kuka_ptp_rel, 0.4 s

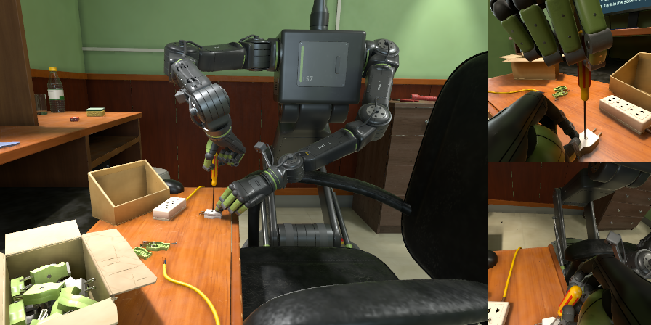R joints 81 47 -102 72 115 -104 -111, 389 -343 132, -23 -28 -93, -78 62 1, 6, tips 16 29 106, 20 56 108, 7 45 63, -10 43 56, -22 42 51. L joints 47 -16 -96 48 -14 -6 111, 405 -331 27, -14 -67 -73, -80 51 -31, 0, tips 18 -37 120, 19 -49 124, 6 -45 63, -10 -43 56, -22 -42 51. Torso joints 269. Camera 1155 -299 342, -97 4 -24, 4 100 1

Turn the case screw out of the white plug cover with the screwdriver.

R: PTP_REL {A1 0.69, A2 -1.12, A3 -1.13, A4 3.27, A5 -4.70, A6 -2.02, A7 -6.36}
R: GRIP(0.0)
L: PTP_REL {A1 0.00, A2 -0.03, A3 -0.02, A4 -0.05, A5 0.03, A6 0.01, A7 -0.01}
